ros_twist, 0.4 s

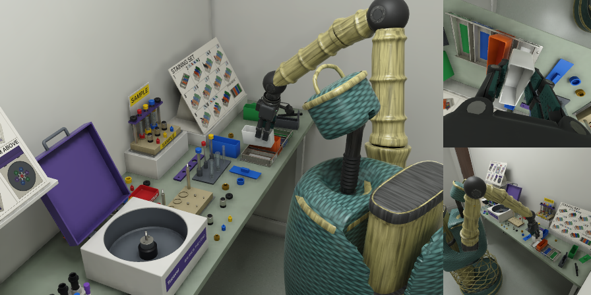R 639 -282 933, 24 -4 -97, -41 90 -14, 42. Base. Camera -598 977 1922, 66 -55 -52, -65 -76 -2

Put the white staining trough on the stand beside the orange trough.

twist: {linear: {x: -0.015, y: 0.001, z: -0.066}, angular: {x: 0.00, y: 0.00, z: 0.00}}
gripper: {position: 0.037}
cmd_vel: {linear: {x: 0.000, y: 0.000}, angular: {z: 0.000}}
